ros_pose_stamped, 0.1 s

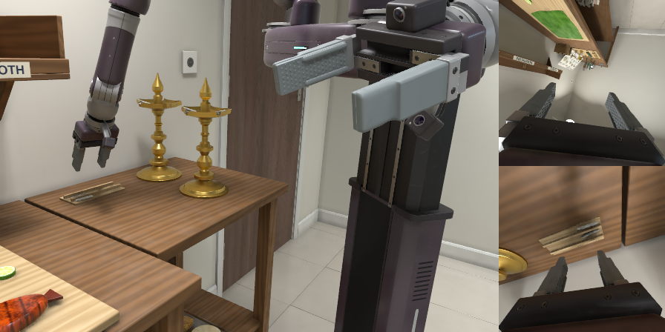R 527 -373 99, 24 -37 -90, 87 49 4, 57. L 294 429 376, 94 13 -31, -18 98 -13, 94. Base. Camera 447 713 403, -31 -91 -28, -95 30 5
right_pose: {position: {x: 0.5272, y: -0.3731, z: 0.0994}, orientation: {x: 0.497, y: 0.837, z: -0.099, w: 0.205}}
right_gripper: {position: 0.0571}
left_pose: {position: {x: 0.2938, y: 0.4288, z: 0.3760}, orientation: {x: -0.109, y: 0.802, z: 0.001, w: 0.587}}
left_gripper: {position: 0.0940}
base: {forward: 0.0000, left: 0.0000, turn_left: 0.000}

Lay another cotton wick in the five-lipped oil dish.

right_pose: {position: {x: 0.5464, y: -0.3569, z: 0.0699}, orientation: {x: 0.422, y: 0.870, z: -0.104, w: 0.233}}
left_pose: {position: {x: 0.2939, y: 0.4290, z: 0.3759}, orientation: {x: -0.109, y: 0.802, z: 0.001, w: 0.588}}
base: {forward: 0.0000, left: 0.0002, turn_left: 0.000}
